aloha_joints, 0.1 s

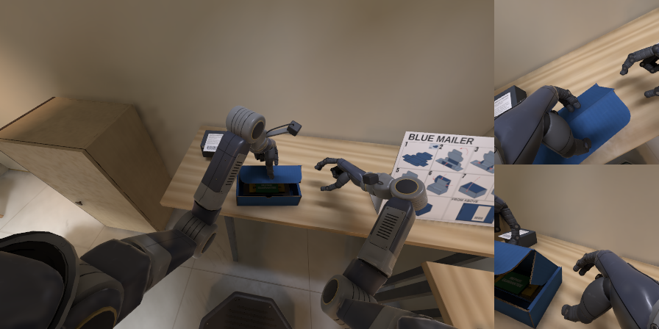R joints 1 24 26 90 47 -86 -21, 542 -180 111, 8 63 -78, 96 17 23, 63, tips 15 8 124, 23 86 125, 6 86 125, -10 40 65, -22 39 60. L joints -12 43 -12 93 12 -105 35, 508 -5 166, -22 -28 -94, -98 4 22, 57, tips 15 -11 124, 24 -82 125, 6 -83 125, -10 -41 60, -22 -40 55. Torso joints 591. Base. Camera 111 12 630, 65 11 -75, 16 -99 0
[-0.217, 0.745, -0.210, 1.619, 0.207, -1.839, 0.605, 0.59, 0.015, -0.011, 0.124, 0.024, -0.082, 0.125, 0.006, -0.083, 0.125, -0.010, -0.041, 0.060, -0.022, -0.040, 0.055, 0.026, 0.411, 0.447, 1.575, 0.813, -1.500, -0.372, 0.66, 0.015, 0.008, 0.124, 0.023, 0.086, 0.125, 0.006, 0.086, 0.125, -0.010, 0.040, 0.065, -0.022, 0.039, 0.060, 0.591, 0.000, 0.000, 0.000]

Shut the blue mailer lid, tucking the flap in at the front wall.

[-0.217, 0.744, -0.210, 1.619, 0.208, -1.840, 0.605, 0.61, 0.015, -0.010, 0.124, 0.024, -0.082, 0.125, 0.006, -0.083, 0.125, -0.010, -0.041, 0.062, -0.021, -0.040, 0.056, 0.066, 0.516, 0.400, 1.450, 0.781, -1.551, -0.508, 0.72, 0.015, 0.004, 0.124, 0.023, 0.090, 0.125, 0.006, 0.090, 0.125, -0.010, 0.040, 0.066, -0.021, 0.039, 0.059, 0.591, 0.000, 0.000, 0.000]
